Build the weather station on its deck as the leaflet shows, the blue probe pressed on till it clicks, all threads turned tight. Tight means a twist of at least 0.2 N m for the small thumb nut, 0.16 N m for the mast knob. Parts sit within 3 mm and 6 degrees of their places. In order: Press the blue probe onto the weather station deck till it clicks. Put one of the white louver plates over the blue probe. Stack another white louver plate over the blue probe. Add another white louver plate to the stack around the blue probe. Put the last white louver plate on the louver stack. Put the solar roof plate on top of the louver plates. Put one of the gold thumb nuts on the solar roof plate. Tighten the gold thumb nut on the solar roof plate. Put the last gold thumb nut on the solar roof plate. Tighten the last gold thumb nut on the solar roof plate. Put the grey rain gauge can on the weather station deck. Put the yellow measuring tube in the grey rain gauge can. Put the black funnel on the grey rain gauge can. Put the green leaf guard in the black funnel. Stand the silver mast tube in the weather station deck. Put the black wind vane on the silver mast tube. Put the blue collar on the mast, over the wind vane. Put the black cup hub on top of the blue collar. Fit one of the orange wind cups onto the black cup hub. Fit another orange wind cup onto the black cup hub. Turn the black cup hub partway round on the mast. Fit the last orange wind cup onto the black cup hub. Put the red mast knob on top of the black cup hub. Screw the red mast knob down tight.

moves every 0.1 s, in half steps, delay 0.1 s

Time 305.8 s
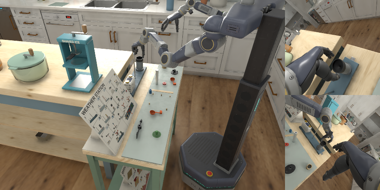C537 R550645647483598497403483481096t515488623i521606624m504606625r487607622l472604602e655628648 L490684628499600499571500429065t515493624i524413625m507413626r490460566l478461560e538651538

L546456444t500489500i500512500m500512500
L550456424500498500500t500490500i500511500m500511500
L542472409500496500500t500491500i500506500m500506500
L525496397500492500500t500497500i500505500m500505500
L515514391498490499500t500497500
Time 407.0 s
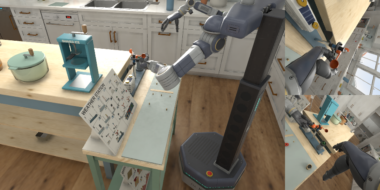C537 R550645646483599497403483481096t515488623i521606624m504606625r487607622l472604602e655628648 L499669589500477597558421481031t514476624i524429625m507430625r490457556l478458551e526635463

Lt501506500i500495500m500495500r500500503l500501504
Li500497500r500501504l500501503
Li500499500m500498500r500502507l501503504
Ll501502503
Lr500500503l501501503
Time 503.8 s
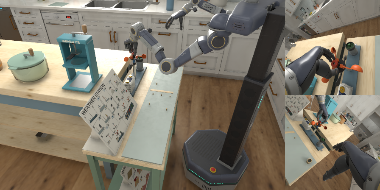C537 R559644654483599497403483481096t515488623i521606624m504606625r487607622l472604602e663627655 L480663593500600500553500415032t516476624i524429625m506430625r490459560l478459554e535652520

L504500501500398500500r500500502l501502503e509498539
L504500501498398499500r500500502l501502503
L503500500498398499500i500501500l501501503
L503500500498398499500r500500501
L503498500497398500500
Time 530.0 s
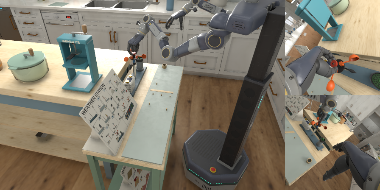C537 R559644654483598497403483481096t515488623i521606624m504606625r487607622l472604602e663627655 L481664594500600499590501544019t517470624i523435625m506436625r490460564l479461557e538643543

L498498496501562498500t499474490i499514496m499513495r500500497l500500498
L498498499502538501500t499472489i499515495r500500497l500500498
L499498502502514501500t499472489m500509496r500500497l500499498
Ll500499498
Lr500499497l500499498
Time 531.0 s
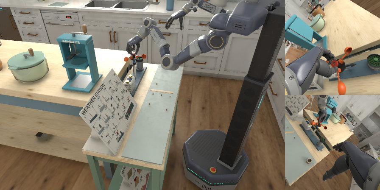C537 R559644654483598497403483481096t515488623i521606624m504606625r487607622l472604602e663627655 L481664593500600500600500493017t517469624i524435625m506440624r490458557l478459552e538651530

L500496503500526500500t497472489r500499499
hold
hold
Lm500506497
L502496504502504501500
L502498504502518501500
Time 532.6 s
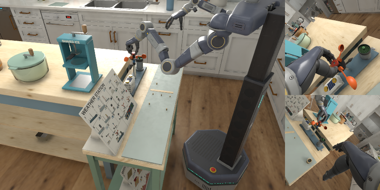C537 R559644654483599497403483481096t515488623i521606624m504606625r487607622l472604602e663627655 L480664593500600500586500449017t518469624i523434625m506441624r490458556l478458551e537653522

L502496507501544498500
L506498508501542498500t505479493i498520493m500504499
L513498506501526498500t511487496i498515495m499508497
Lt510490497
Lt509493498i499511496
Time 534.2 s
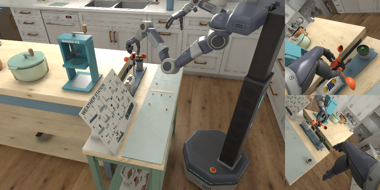C537 R559644654483598497403483481096t515488623i521606624m504606625r487607622l472604602e664627655 L481664594500600500589500454040t518485625i524429625m506430625r490459564l478461559e537653523

Lr500501501
Lr500501501
L503498497500500500500t500499500
Lt500499500
L501500498t500497500i500504500m500505500
Lt500489500i500510500
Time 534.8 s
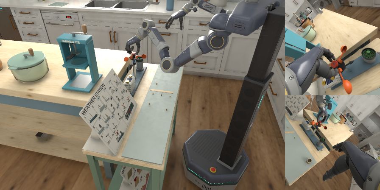C537 R559644654483598497403483481096t515488623i521606624m504606625r487607622l472604602e663627655 L480663594500600500595500468033t515478624i524429625m506430625r490460566l478461560e537652525

L501500498500502500500t500490500i500505500m500505500
Lt500496500i500505500m500505500
L503498497500504500500t500494498i499505499m500503499
L501500498500514500500t502480493i498512496m499509496r500500498l501500498
L501500498500526500500t504467486i497519493m499515493r500500497
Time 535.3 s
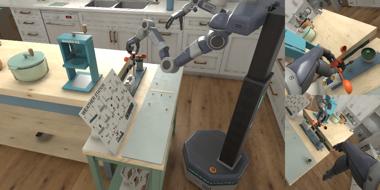C537 R559644654483598497403483481096t515488623i521606624m504606625r487607622l472604602e663627655 L480663594500600500594500467021t515472625i524435626m507436626r490460566l478461560e537652525

L501498498500536500500t504463482i497521492m499516492r500500497l501500497
L500498497502540501500t503463483i496521492r500500497
L500498500503538500500i496521492r500500497l501500497
L500496500500532500500i496522492m500514494r500500497
L500496500500520500500t498464483m500513494r500500497l500500498
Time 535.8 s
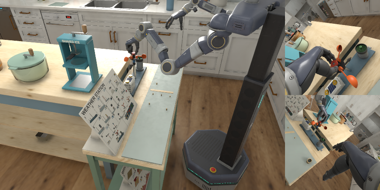C537 R559644654483598497403483481096t515488623i521606624m504606625r487607622l472604602e663627655 L480664593500600500580500439016t520469624i524436625m505440624r490460562l479461556e537653521

Lm501511495r500499497l500500498
Lt494467484i496520492m501509495l500500498
Lt493469486i496519493m501508496r500499498l500499498
Lt495477491i497514495m500506497
Lt498492498i500505499m500503499r500500501l500500501
L503498500500502500500t500501500i501500500m500499500
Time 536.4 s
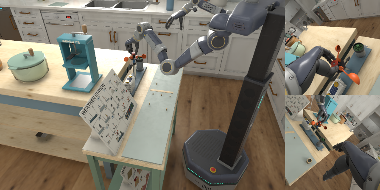C537 R559644654483599497403483481096t515488623i521606624m504606625r487607622l472604602e663627655 L480664593500600500574500433017t522469624i524435626m505440624r490459557l479460552e536653520

L503496500t500502500i501498500m500498500
L504492501500500500500t499503500i500497500m500497500
L512472495t499503500i500496500m500496500
L520450483t496508500i499494500m501491500r500500502l500500502
L536442465t495506500m501491500r500500504l500500503
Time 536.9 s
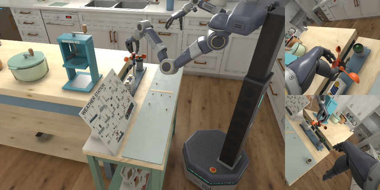C537 R559644654483599497403483481096t515488623i521606624m504606625r487607622l472604602e663627655 L481660593500600500574500432026t522474624i525431626m505435624r490459559l479460554e536652520

L552442449t495504500i499498499m501494500l500500503e496498478
L558444442m501498501r499500504l500500503
L558444442t498500500
L558446445r500500502
L556448448r500500502l501500501
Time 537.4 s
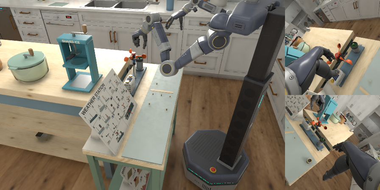C537 R559644654483598497403483481096t515488623i521606624m504606625r487607622l472604602e663627655 L495644579499600500574501433036t516479624i524428625m506428625r490459564l478460558e535652515

L545458457
L532468469e486484485
L517484483e489486485
L507494492
hold
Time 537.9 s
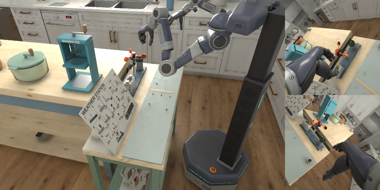C537 R559644654483598497403483481096t515488623i521606624m504606625r487607622l472604602e663627655 L504636571500600500574500433036t516479624i524428625m506428625r490459566l479460559e532649512

hold
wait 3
L504498498
hold
hold
hold
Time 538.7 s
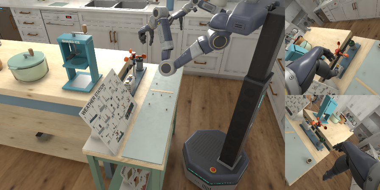C537 R559644654483599497403483481096t515488623i521606624m504606625r487607622l472604602e663627655 L504636571500600500574500433036t516479624i524428625m506428625r490459566l479460559e532649512

hold
hold
hold
hold
hold
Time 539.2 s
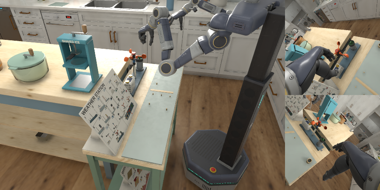C537 R559644654483599497403483481096t515488623i521606624m504606625r487607622l472604602e663627655 L504636571500600500574500433036t516479624i524428625m506428625r490459566l479460559e532649512

hold
hold
hold
hold
hold
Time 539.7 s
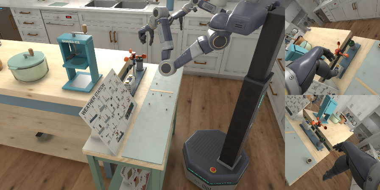C537 R559644654483599497403483481096t515488623i521606624m504606625r487607622l472604602e663627655 L504636571500600500574500433036t516479624i524428625m506428625r490459566l479460559e532649512

done
